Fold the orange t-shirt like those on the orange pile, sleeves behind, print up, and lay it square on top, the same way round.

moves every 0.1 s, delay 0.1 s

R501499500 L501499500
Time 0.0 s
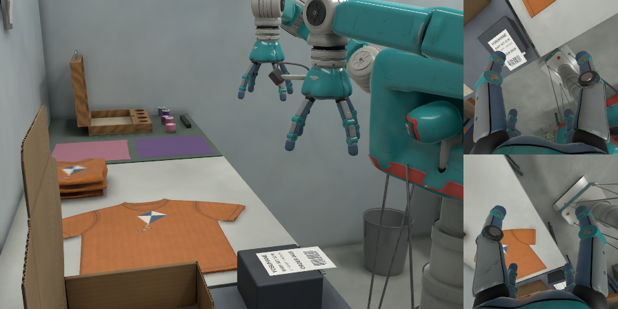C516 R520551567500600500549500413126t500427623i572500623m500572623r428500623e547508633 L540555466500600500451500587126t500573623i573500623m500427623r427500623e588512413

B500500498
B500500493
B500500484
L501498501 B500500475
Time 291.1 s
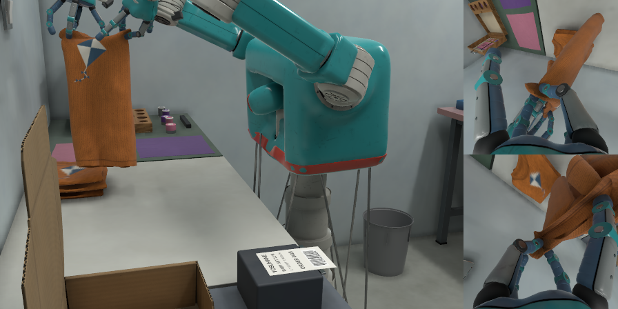C516 R400516566474595483515486402002t500496622i591500613m500512622r460500623e453499626 L434516570450574545562567460001t500506622i579500621m500491624r415500618e494492482

R482496517500502503500 L483496519504501505500
R483497516500502503500 L483496519504501506500
R484497516500501503500 L484497519504501506500e494503515
R484498517500501503500 L485497519504501505500e494503515
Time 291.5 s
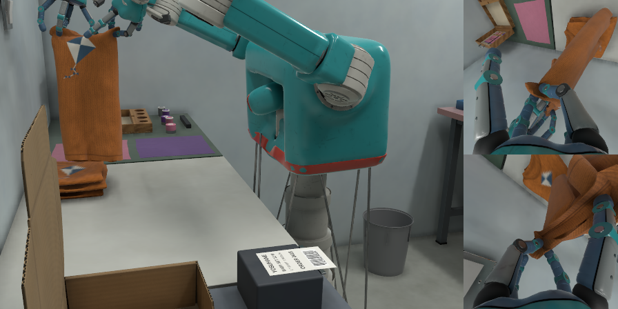C516 R392515574471594483514487402002t500496622i591500612m500512622r460500623e453499628 L426515578445567550556574463001t500506622i579500621m500491624r415500618e490494488

R485498517500502503500 L487497519504502505500e494505514
R486498516501502503500 L489498518504502506500
R488499515501501503500 L490498517505501506500
R489499514501501503500 L490497517505501506500
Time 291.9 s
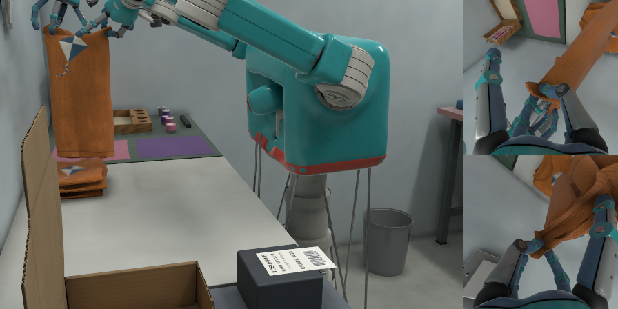C516 R386514581468593485513488402002t500496622i592500612m500512622r460500623e452499629 L419515586442560555550580467001t500506622i579500621m500491624r415500618e487496495

R489499515500501503500 L491498517505501506500
R489499514500501504500 L491497516505501505500
R489499514 L492497516505501505500
R490500513501502503500 L492497516505501505500
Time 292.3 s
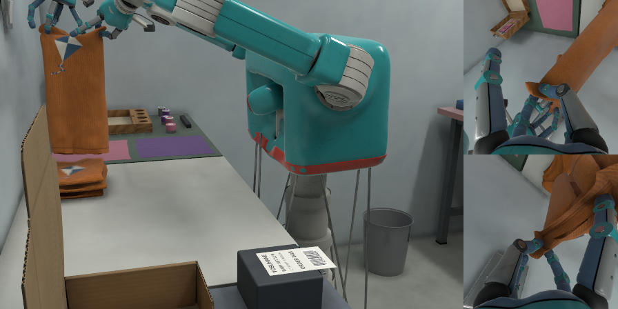C516 R381514588465593486513489401002t500496622i592500612m500512622r460500623e452499632 L414515593438551560544586472001t500505622i579500621m500491624r415500618e485499499

R490500512501502503500 L493498515505501505500
R490500512501501503500 L494498514505502505500
R491500512500501503500 L494497514504502505500
R491500511500501503500 L494497514504501505500
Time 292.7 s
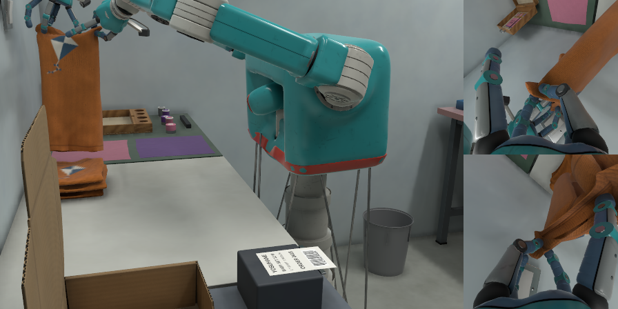C516 R377514594463592487512491401002t500496622i592500611m500512622r460500623e452499633 L410516599436543564538590477001t500505622i578500621m500491624r415500618e483503504

R492500511500501503500 L495497513504501505500
R493501509500502503500 L496498512504501504500
R493501509500502503500 L496498512504501504500
R493501508500501503500 L497497512504501504500
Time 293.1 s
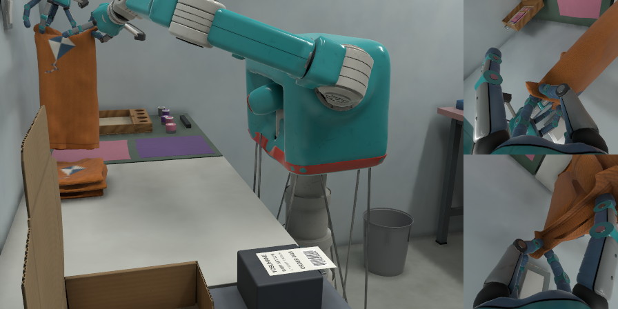C516 R374515599461591488511492401002t500496622i592500611m500512622r460500623e451500635 L406517604434536566532593482001t500505621i579500621m500491624r415500618e482506508

R493501507500501503500 L497497511503501504500
R494501507500501503500 L498497510503501504500
R494501506500501503500 L498497509503501503500
R495501505500501503500 L499497509503501503500
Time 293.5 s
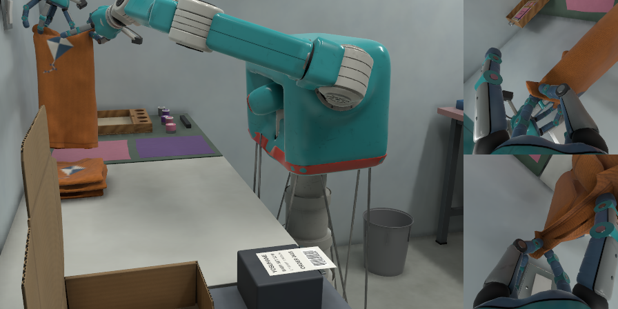C516 R371515604460591489511493401002t500496622i593500611m500512622r460500623e451500636 L404517607433530568528595486001t500505621i578500621m500491625r415500618e481508512

R497500502 L501496506
hold
hold
L503495502
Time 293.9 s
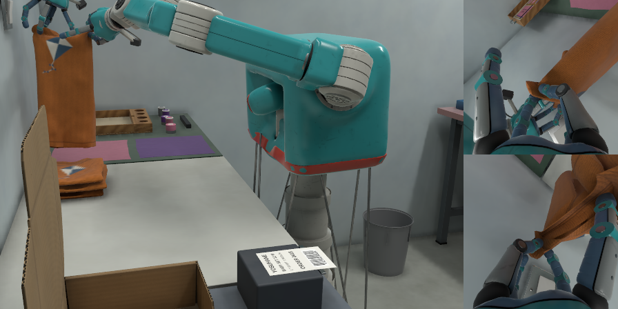C516 R370515605459591490511494401002t500496622i593500611m500512622r460500623e451500637 L403517609433528569526596487001t500505621i578500621m500491625r415500618e481510513

hold
hold
hold
hold
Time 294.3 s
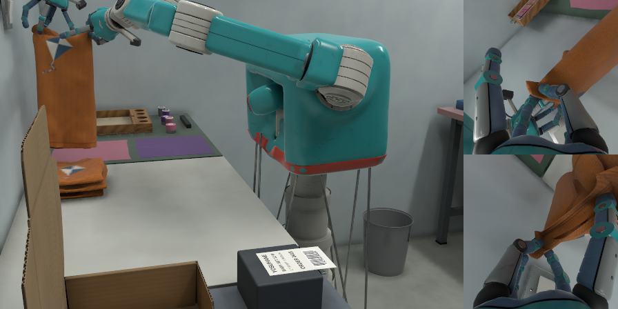C516 R370515605459591490511494401002t500496622i593500611m500512622r460500623e451500636 L403517609433528569526596487001t500505621i578500621m500491625r415500618e481510513

hold
hold
hold
hold
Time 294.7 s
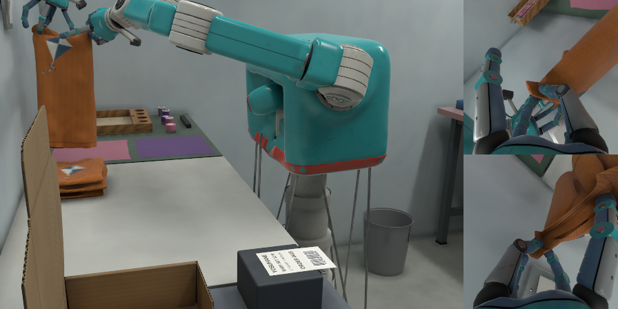C516 R370515605459591490511494401002t500496622i593500611m500512622r460500623e451500636 L403517609433528569526596487001t500505621i578500621m500491625r415500618e481510513

hold
hold
hold
hold
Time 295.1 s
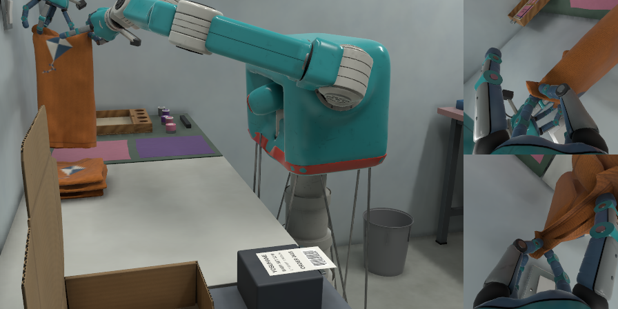C516 R370515605459591490511494401002t500496622i593500611m500512622r460500623e451500636 L403517609433528569526596487001t500505621i578500621m500491625r415500618e481510513

hold
hold
hold
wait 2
R499502498e499501508 L502497502
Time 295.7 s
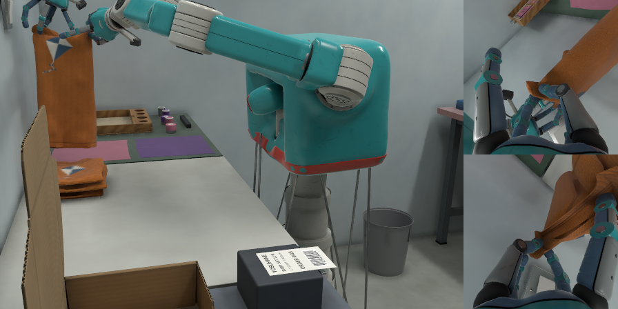C516 R370515605459591490511494401002t500496622i593500611m500512622r460500623e451500636 L403517609433528569526596487001t500505621i578500621m500491625r415500618e481510513

R500504498 L501500501
R501506498 L501501500
R501507497500500502500 L501502500499500500500
R501507497 L501502499
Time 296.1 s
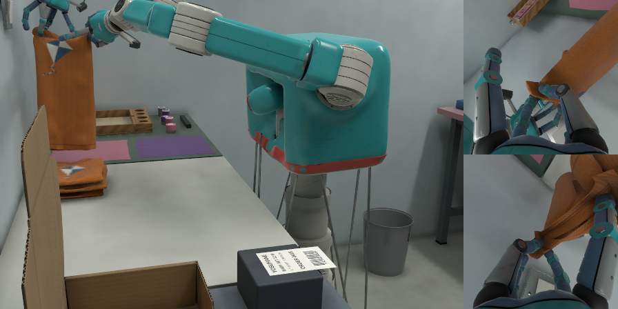C516 R371517605459591490511494401002t500496622i592500612m500512622r460500623e451501639 L403519609433528569527596487001t500505621i578500621m500491625r415500618e481510513

R501507496500500501500 L501502499
R502506496 L500502498500501500500
R502506494 L500502497499500499500
R502506494499500501500 L501501496497499498500
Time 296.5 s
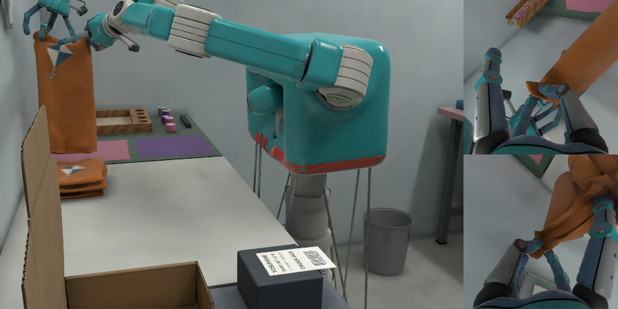C516 R371520604459591490512495401002t500496622i591500612m500512622r460500623e450502641 L402522608433529569528595486001t500505621i578500621m500491624r415500618e480511513

R503505492 L502501494496499497500
R503504489498500500500 L503500491496499496500
R503504486 L505500489495499496500
R504504485498500500500 L505501488495499496500
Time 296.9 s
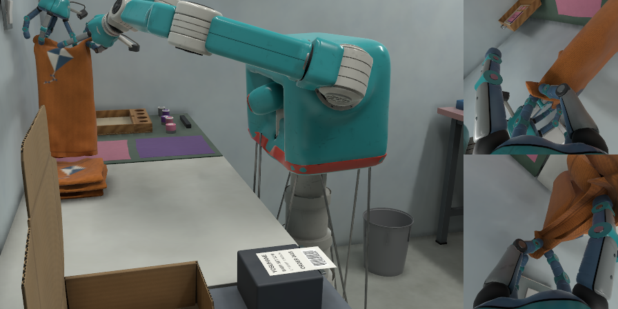C516 R372522601461591489512493401002t500496622i590500613m500512622r460500623e449504641 L402523604434537565533593481001t500505621i578500621m500491624r415500618e481510512

R504504485 L506502488495499496500
R504505486499501500500 L505502488495499496500
R504506486499501499500 L505504489495499496500
R504508487498500499500 L505505490495499496500
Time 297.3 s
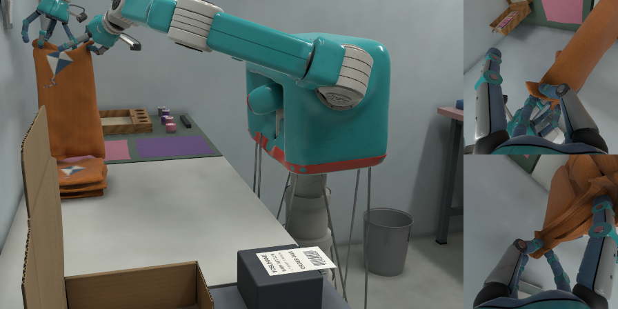C516 R373524595462592488512492401002t500496622i590500613m500512622r460500623e449505638 L404526599436546561539589475001t500505621i578500621m500491624r415500618e481508508

R503508488 L504505490495499496500
R503508488499500500500 L504506490496499496500
R504508488499500499500 L504507490496499496500
R504508488498501499500 L504507490496499496500
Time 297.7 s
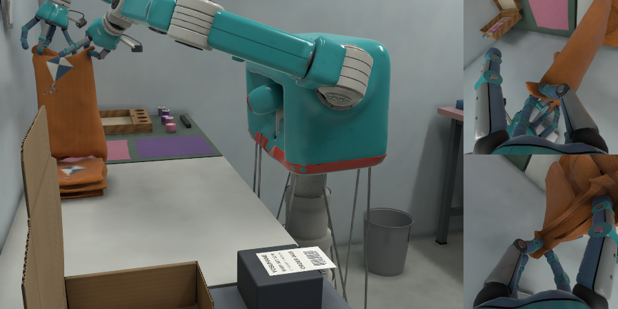C516 R374528590464592486512490401002t500496622i590500613m500512622r460500623e449506636 L406529594438554557545584470001t500505621i578500621m500491624r415500618e482507506

R503508490498501499500 L504506491496499496500
R503508491 L504506492496499496500
R503508491499500500500 L503507492497499496500
R502507491499500500500 L503507492497499497500
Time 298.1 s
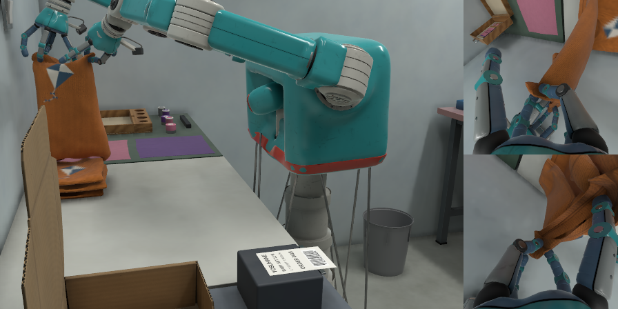C516 R375532586466593485512488401002t500496622i590500613m500512622r460500623e448509634 L407533590440561553550579466001t500505622i578500621m500491624r415500618e482507504

R502507491498500499500 L503506493497500497500
R502506492 L503505493497500497500
R502506494 L503505493497499497500
R502506494499500500500 L503505494497499498500
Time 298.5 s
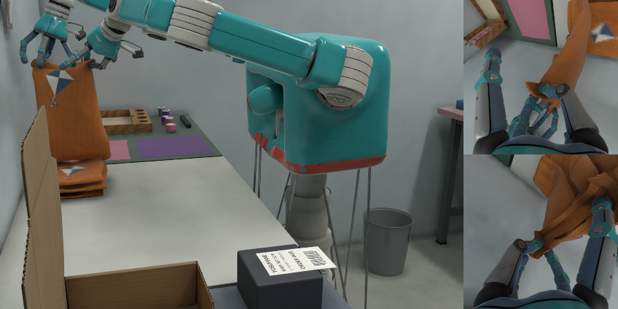C516 R376536582467593483512486402002t500496622i590500613m500512622r460500623e447511632 L407536587443566549554575463001t500505622i578500621m500491624r415500618e482507503

R502505494499500499500 L502505495498499498500
R502504495 L502505496498499498500
R502504496 L502504496498500498500
R501502498499501500500
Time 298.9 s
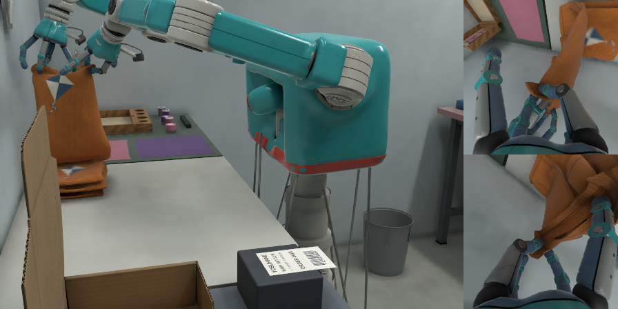C516 R376539580469593482512485402002t500496622i589500613m500512622r460500623e447512631 L408539584444569546557572461001t500505622i578500621m500491624r415500618e482507502

hold
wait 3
R501498500
R501497500
hold
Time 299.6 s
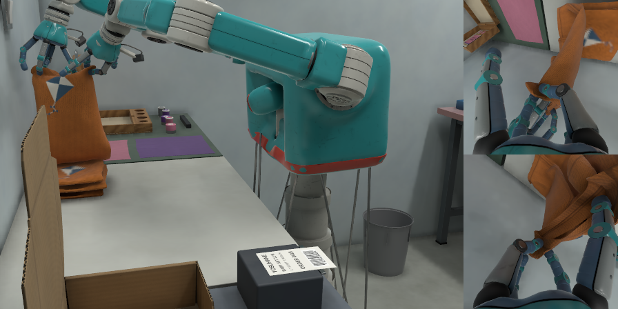C516 R376539579469593482511484402002t500496622i589500613m500512622r460500623e447513631 L408540584445570546557572460001t500505622i578500621m500491624r415500618e482507502

hold
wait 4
R501499497 L502498498499499499500
R502500494499500500500 L503499495498499498500
R503500492 L503499493497500497500
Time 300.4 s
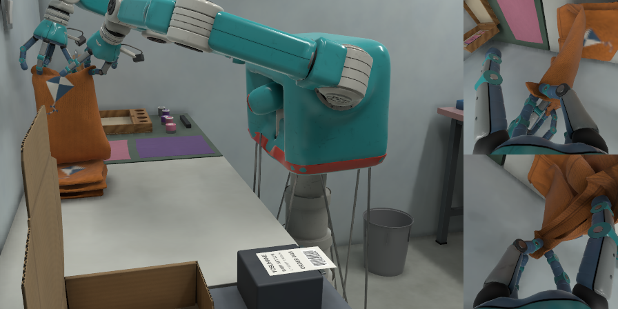C516 R376539579469593482511484402002t500496622i589500614m500512622r460500623e447513631 L408540584445570546558571460001t500505622i578500621m500491624r415500618e482507502

R502500492498500500500 L503500492497500497500
R502500491 L503500491497499496500
R503501490498501500500 L503500490496499496500
R504501488498501500500 L503499489496499496500
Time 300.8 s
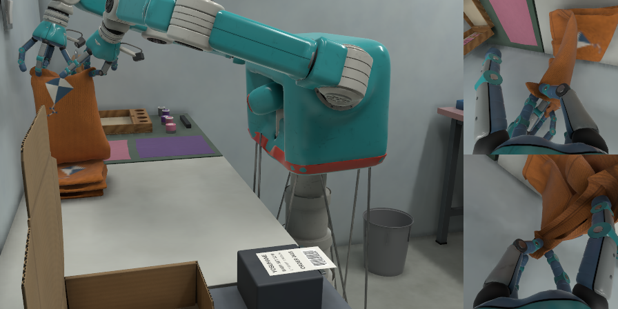C516 R377540575470593480512482402002t500496622i589500614m500512622r460500623e447513628 L409541580449575542562566458001t500505622i578500621m500491624r415500618e482507501

R504501488498500500500 L503500488496499495500
R503501487497500500500 L503500487496499495500
R503501487 L504501488496499495500
R503501488497500500500e501498493 L504501488496499496500
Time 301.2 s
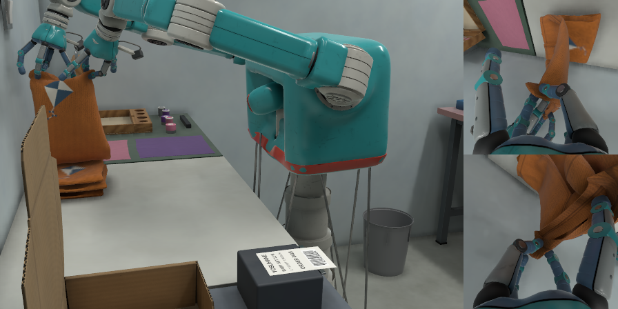C516 R378541570470592477511479403002t500496622i589500614m500512622r460500623e448514626 L410541574453581537567559455001t500505622i578500621m500491624r415500618e482506500

R503501488497500500500e501498494 L503501488497500496500
R503501489497501499500 L503500489497500496500
R504501489 L503500490497500496500
R503501490498500500500 L503501490497500497500
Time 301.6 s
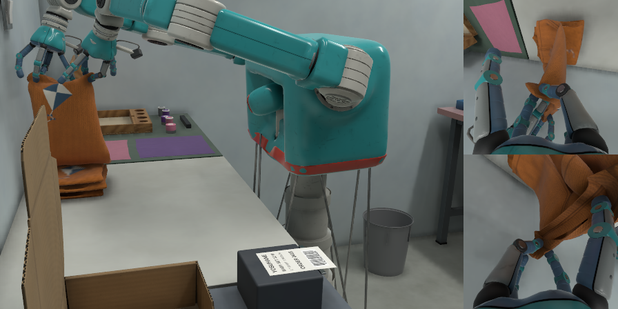C516 R379542564471592473511475404002t500496622i589500614m500512622r460500623e448514623 L411542569458585532570553452001t500506622i578500621m500491624r415500618e482506499

R502500491498500500500 L503501491498500497500
R502500492498500500500 L503500493498500497500
R503500494 L502499494498500498500
R502500497499501500500 L502499497
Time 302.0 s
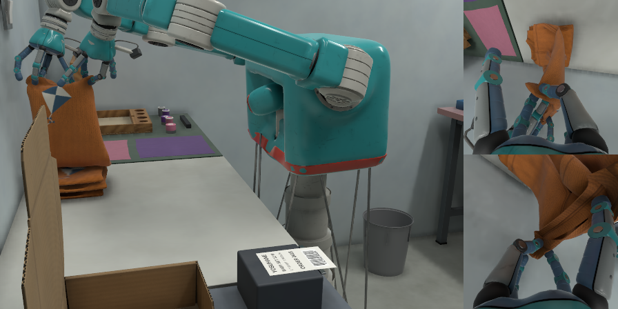C516 R380543560471591471511473404002t500496622i589500614m500512622r460500623e449515620 L412544565463588529573547450001t500506622i578500621m500491624r415500618e483506498

hold
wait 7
R501498500
hold
hold
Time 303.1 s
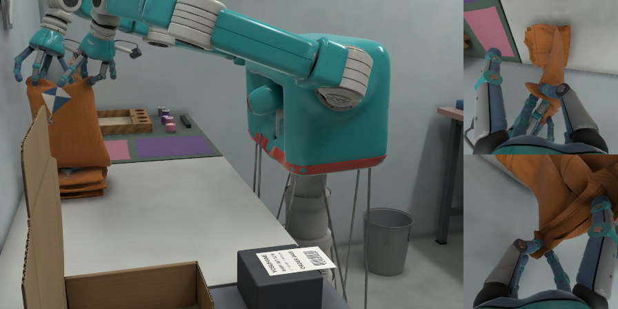C516 R380543559471591470511472405002t500496622i589500614m500512622r460500623e449515620 L412544564463589528573546450001t500506622i578500621m500491624r415500618e483506498

hold
R501501499 L501501499499500499500
R501504498 L501503498
R501506498 L501505498499500498500
R502506497 L502506498499499498500
R502507497499500500500 L502508498498500498500
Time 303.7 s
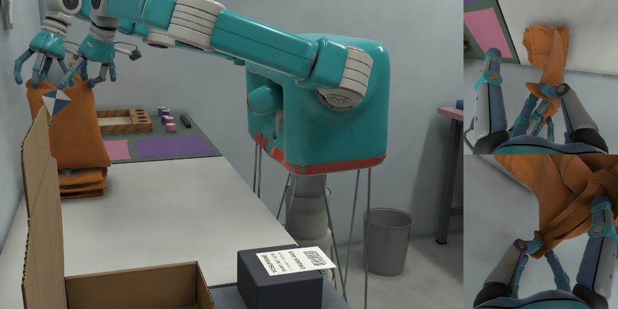C516 R380545559471591470510472405002t500496622i589500614m500512622r460500623e449516620 L412546563465590527574544449001t500506622i578500621m500491624r415500618e482506498

R502508498 L502508498498500498500
R501509498500500499500 L502509498498500497500
R501510498 L502509498498500497500
R502511497 L501510499498500498500
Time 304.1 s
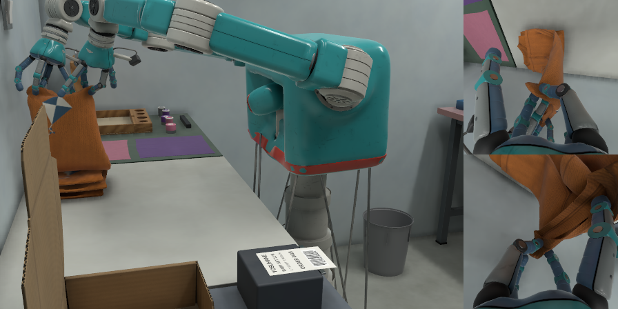C516 R381549557472591470511472405002t500496622i589500614m500512622r460500623e448518620 L412550562468592525576540448001t500506622i578500621m500491624r415500618e482508499

R501510499499500500500 L501510499498500498500
R501510499 L501510499498500497500
R501510499 L501510499498500497500
R501509499 L501510500498500498500
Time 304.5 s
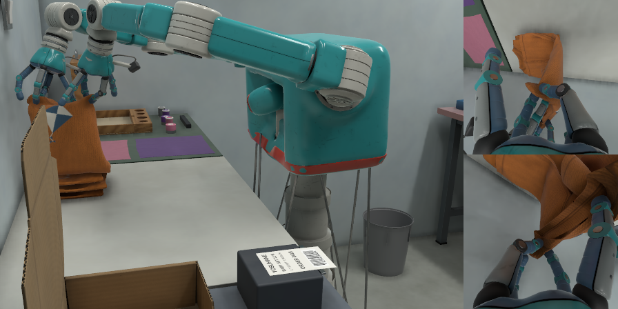C516 R381555557473591469511471405002t500496622i589500614m500512622r460500623e447522621 L413555561472593522577536447001t500506622i578500621m500491624r415500618e481511500

R501509500 L501509500498500498500
R501508500500500499500 L501508500498500498500
R501507500 L501507501
R501506500 L501506500499500499500
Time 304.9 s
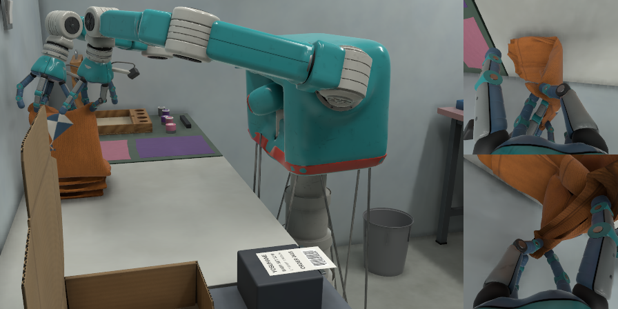C516 R381560556473591469511471405002t500496622i589500614m500512622r460500623e447524621 L413560561475595519578531446001t500506622i578500621m500491624r415500618e480513503

R501504500 L501505500499500499500
R501502501
hold
hold
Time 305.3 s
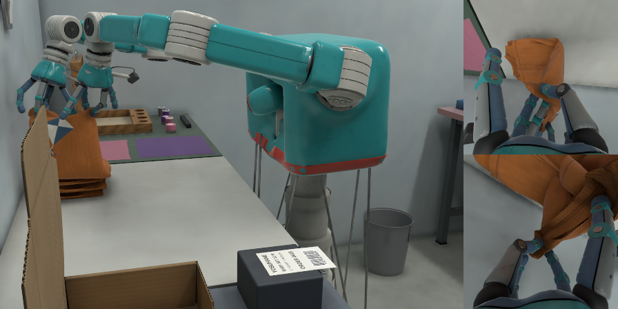C516 R381562556474591469511471405002t500496622i589500614m500512622r460500623e447526622 L413563561476595518579530446001t500506622i578500621m500491624r415500618e480514503

R501498500
hold
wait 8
R500499503501500500500 L501499503
R499499505 L500499506501500501500
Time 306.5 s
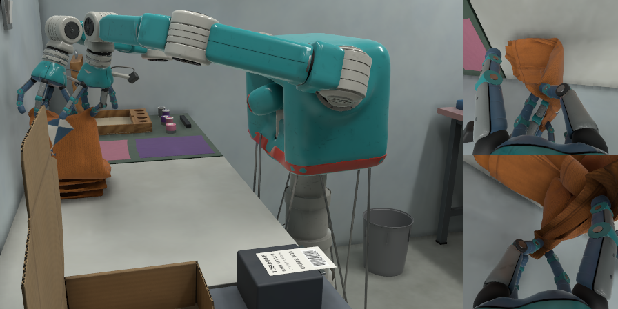C516 R381562556474591469511471405002t500496622i589500614m500512622r460500623e447526622 L413562561476595518579530446001t500506622i578500621m500491624r415500618e480514503

R499499507501500500500 L500500507501500502500
R499500508502500500500 L500500508501500502500
R499500508502500499500 L500500509502500502500
R499501508502500499500 L500501509502500502500
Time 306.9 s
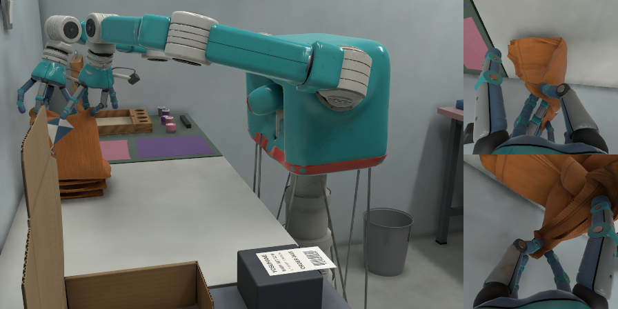C516 R380563559474592471511473404002t500496622i589500614m500512622r460500623e446526623 L412563564474595519578532446001t500506622i578500621m500491624r415500618e479515505

R499501508502500500500 L500502509502500503500
R498502509502500500500 L499502509502500503500
R498502510502500500500 L499502509502500503500
R498502510502500499500 L499503510502500503500
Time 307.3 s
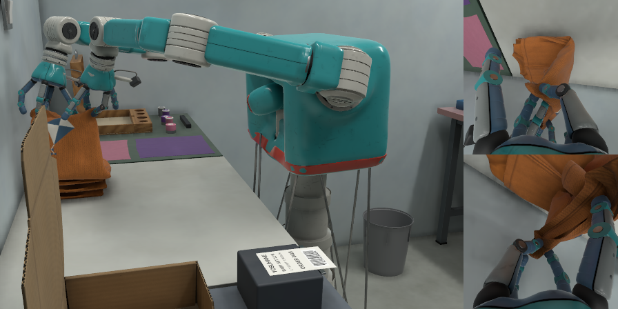C516 R379564563475593474511476404002t500496622i589500614m500512622r460500623e446526624 L411564568471593522577537448001t500506622i578500621m500491624r415500618e479516505

R498503510502501499500 L499504510502500503500
R499505510502501500500 L500505510502500503500
R498506510502500500500 L500506511502500503500
R498506511502500499500 L499507511502501503500
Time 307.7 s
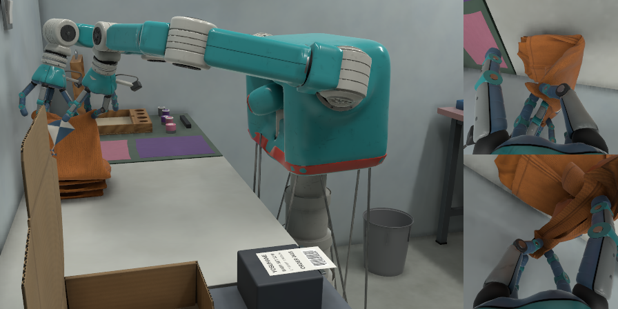C516 R378566567476594477511479403002t500496622i589500614m500512622r460500623e446527626 L411566572467591525575542449001t500506622i578500621m500491624r415500618e479517506

R498507510502500499500 L499507511503500503500
R498508510502500500500 L499507511503500503500
R498508511502500500500 L499508511502500504500
R498508511502500500500 L499509511502500504500e500502504
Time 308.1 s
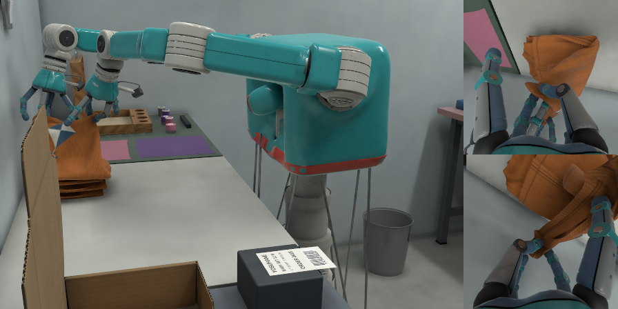C516 R377570572477595480511482402002t500496622i589500614m500512622r460500623e445529627 L410570577463588529573547450001t500506622i578500621m500491624r415500618e478520508

R498508511503500500500 L499509511503500504500
R498508511503500500500 L499508511503500504500
R498509510502500499500 L499510510503501504500
R498510510502500499500 L499510510503501504500
